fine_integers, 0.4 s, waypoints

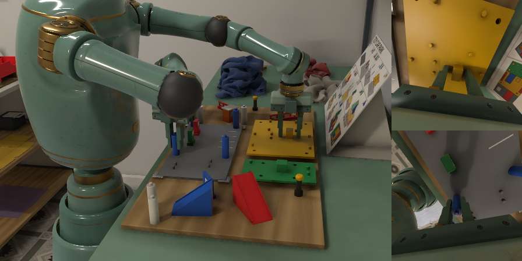R 289 -78 853, 0 -1 -100, 94 -33 0, 19. L 606 34 844, -1 0 -100, 100 -7 -1, 40. Base. Camera 523 -1142 1338, -15 91 -38, 99 14 -4
28948,-7785,85269,25581,18136,-79,1876,60605,3417,84414,-22986,-21361,64,3987,0,0,0

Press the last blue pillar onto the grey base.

28917,-7772,85306,25590,18134,-87,5876,60646,3524,84379,-22986,-21362,69,0,-3,2,-2
